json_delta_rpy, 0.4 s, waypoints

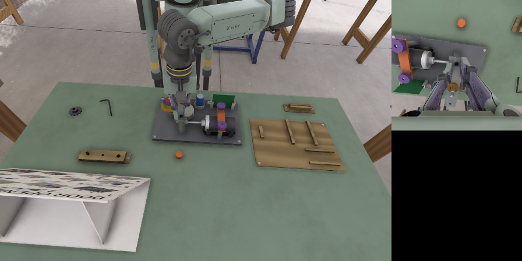R 608 -48 956, 0 0 -100, -5 -100 0, 16. Base. Camera 1026 -79 1411, -59 12 -80, 14 99 4

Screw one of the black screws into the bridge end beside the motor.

{"arm": {"position": {"x": 2.4, "y": -5.4, "z": 0.1}, "rotation": {"roll": 0.0, "pitch": -0.1, "yaw": 56.0}}}
